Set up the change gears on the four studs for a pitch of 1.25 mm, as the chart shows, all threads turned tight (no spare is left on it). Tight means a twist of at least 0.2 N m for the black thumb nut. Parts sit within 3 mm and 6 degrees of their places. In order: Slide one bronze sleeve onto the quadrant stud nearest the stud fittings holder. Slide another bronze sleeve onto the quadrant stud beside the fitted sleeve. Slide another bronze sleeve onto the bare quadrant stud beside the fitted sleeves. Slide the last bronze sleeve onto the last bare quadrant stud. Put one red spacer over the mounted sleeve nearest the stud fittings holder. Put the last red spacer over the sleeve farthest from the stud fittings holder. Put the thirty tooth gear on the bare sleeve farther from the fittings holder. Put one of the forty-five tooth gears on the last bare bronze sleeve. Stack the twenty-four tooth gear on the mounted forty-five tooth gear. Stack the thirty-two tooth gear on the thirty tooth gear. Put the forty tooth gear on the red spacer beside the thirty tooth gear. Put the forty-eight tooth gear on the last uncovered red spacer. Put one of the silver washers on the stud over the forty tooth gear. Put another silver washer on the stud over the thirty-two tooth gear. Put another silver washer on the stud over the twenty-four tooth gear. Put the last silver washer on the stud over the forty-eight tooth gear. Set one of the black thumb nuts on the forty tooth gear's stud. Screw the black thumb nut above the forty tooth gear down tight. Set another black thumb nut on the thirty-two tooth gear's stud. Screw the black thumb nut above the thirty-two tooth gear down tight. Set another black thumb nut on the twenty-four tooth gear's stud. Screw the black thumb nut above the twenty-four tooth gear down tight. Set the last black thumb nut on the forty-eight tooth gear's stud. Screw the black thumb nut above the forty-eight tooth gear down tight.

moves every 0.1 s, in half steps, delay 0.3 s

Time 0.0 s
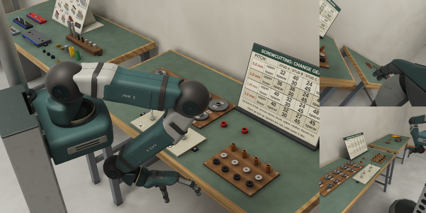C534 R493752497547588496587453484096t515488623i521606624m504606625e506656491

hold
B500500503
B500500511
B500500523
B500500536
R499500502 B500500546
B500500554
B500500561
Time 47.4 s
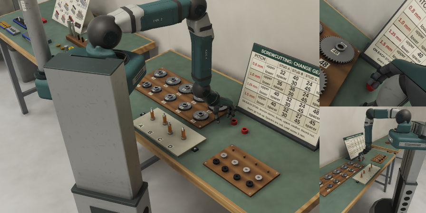C534 R544782637502600501589498546042t515518625i524575626m507576625e515642618

R513500504
R531500509500502500500
R547500512
R557498515500502500500
R549498513500502500500
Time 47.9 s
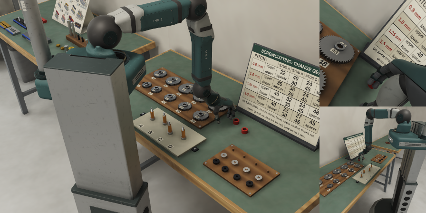C534 R545782637502600501589498546042t515518625i524575626m507576625e515642617

R535498511500502500500
R520500505
hold
hold
hold
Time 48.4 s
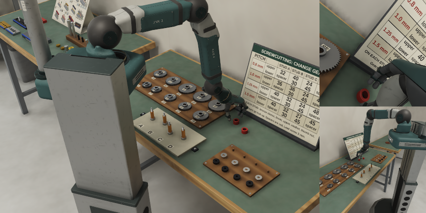C534 R557782640502600501590498544042t515518625i524575626m507576625e516644616

R498512499
R498526499
R500530500
R502526501
R498516499
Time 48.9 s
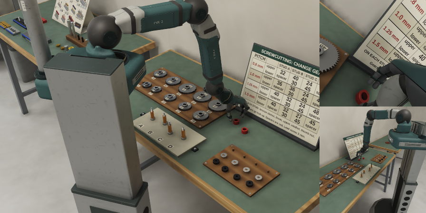C534 R558784640502600501590498544042t515518625i524575626m507576625e516645616

hold
hold
Rt500507500i500494500m500495500
hold
Rt500507500i500493500m500495500
Rt500506500i500493500m500495500
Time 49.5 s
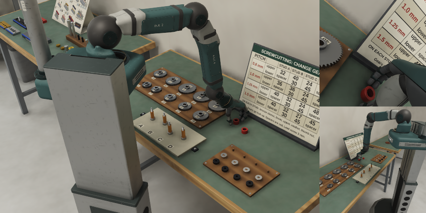C534 R558789640502600501590498544042t515518625i524575626m507576625e516651615

Rt500505500i500493500m500495500
Rt500505500i500493500m500495500
Rt500500499i500498499m500495500
Rm500495500
Rt501504499i499496499m499499500
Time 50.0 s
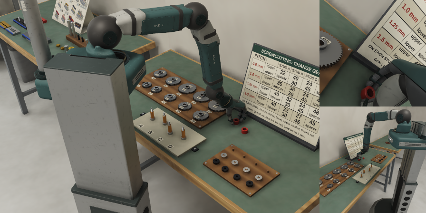C534 R558789640502600501590498544025t515527625i524565626m507568625e516651615

Rt501513498i499492499m499498499
Rt502519496i498490498m499496498
Rm500494497
Ri498489496
hold
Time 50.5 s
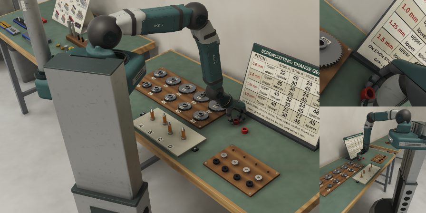C534 R558789640502600501590498544022t514527625i524563626m506564626e516651615

Rt503517495
Rt503518495m500494498
hold
R500498500
R500486500t503519494i498489497m500493497
